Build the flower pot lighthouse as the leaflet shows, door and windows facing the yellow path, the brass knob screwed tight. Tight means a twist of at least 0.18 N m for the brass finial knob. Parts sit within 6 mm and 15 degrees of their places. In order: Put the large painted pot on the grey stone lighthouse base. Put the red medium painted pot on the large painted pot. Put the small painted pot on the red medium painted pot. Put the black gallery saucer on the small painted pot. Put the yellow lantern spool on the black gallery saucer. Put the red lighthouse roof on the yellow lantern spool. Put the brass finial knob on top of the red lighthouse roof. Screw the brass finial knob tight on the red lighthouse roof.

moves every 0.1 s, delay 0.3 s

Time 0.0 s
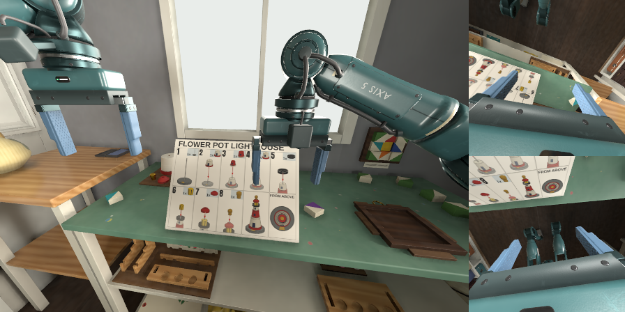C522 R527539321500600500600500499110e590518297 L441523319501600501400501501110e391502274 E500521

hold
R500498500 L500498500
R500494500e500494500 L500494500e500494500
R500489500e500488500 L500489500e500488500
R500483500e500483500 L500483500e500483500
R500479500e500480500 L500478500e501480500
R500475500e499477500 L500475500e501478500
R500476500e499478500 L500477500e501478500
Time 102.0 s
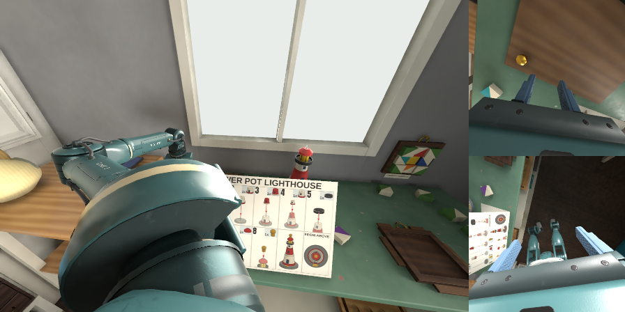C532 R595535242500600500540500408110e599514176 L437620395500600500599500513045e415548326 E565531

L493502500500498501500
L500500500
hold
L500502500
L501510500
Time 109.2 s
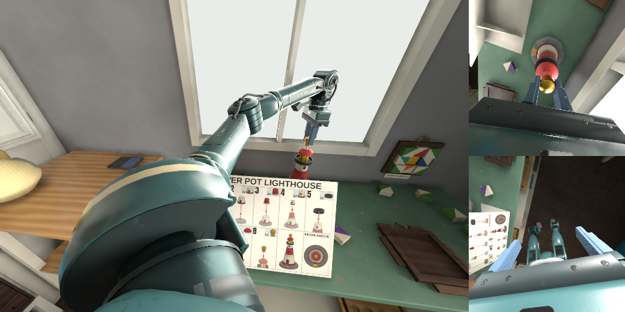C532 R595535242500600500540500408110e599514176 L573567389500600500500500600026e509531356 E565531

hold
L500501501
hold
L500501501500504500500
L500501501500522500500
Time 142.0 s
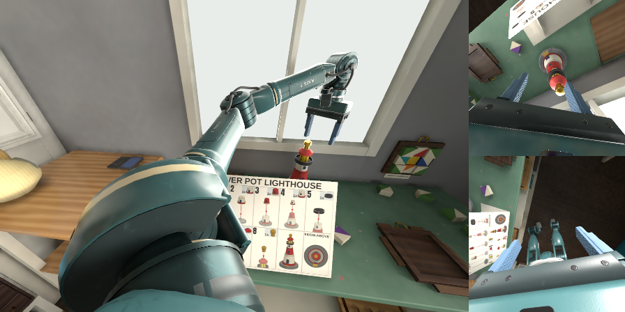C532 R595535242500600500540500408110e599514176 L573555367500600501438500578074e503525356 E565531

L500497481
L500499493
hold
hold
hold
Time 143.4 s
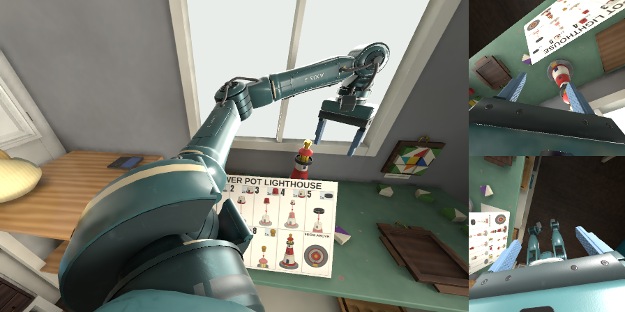C532 R595535242500600500540500408110e599514176 L572553351500600500437500578080e501521356 E565531

done
